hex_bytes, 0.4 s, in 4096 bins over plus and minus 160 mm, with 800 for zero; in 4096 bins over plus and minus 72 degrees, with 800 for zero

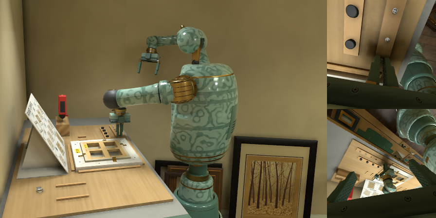R -93 205 1959, -13 92 -36, 94 0 -34, 110. L -221 531 1641, 0 100 0, 94 0 34, 8. Base. Camera 1450, 1 22 98, 100 -5 0

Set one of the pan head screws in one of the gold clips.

80080080080080080000076C74D6C8800800800FEE800800800
